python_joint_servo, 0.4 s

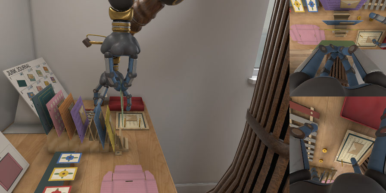R joints -55 79 123 93 105 59 -36, 636 -127 71, 0 0 -100, -98 17 0, 163, tips 0 -93 179, 146 0 157, 0 90 179, -146 0 158. L joints 37 106 -124 127 -96 54 59, 509 149 252, -2 -1 -100, 89 -47 -1, 1, tips 0 10 178, 11 0 177, 0 -11 178, -11 -1 177. Torso joints 509. Base. Camera 318 799 434, 15 -94 -30, -98 -18 6
right.servo_j([-0.952, 1.382, 2.143, 1.627, 1.832, 1.025, -0.631])
right.gripper.move(0.163)
right.move_thumb(0.000, -0.093, 0.179)
right.move_index(0.146, 0.000, 0.157)
right.move_middle(0.000, 0.090, 0.179)
right.move_ring(-0.146, 0.000, 0.158)
left.servo_j([0.653, 1.843, -2.157, 2.211, -1.681, 0.934, 1.022])
left.gripper.move(0.001)
left.move_thumb(0.000, 0.010, 0.178)
left.move_index(0.011, 0.000, 0.177)
left.move_middle(0.000, -0.011, 0.178)
left.move_ring(-0.011, -0.001, 0.177)
torso.move(0.509)
base.move(0.000, 0.000, 0.000)

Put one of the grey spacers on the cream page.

right.servo_j([-0.789, 1.328, 2.028, 1.287, 1.705, 1.070, -0.698])
right.gripper.move(0.139)
right.move_thumb(0.000, -0.081, 0.179)
right.move_index(0.146, 0.000, 0.158)
right.move_middle(0.000, 0.077, 0.179)
left.servo_j([0.825, 1.867, -2.073, 2.231, -1.523, 0.994, 0.803])
left.gripper.move(0.000)
left.move_thumb(-0.001, -0.010, 0.165)
left.move_index(-0.017, 0.000, 0.157)
left.move_middle(0.002, 0.019, 0.158)
left.move_ring(0.017, 0.002, 0.157)
